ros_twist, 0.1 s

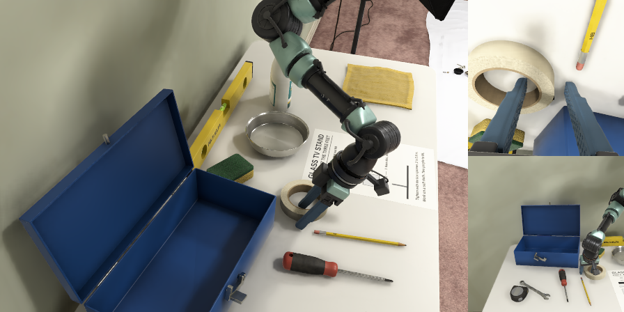R 315 63 17, 31 -30 -90, 69 72 0, 46. Camera 748 497 711, -39 -64 -67, -85 52 0

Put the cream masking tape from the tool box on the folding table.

twist: {linear: {x: 0.000, y: 0.000, z: 0.055}, angular: {x: 0.00, y: 0.00, z: 0.00}}
gripper: {position: 0.046}
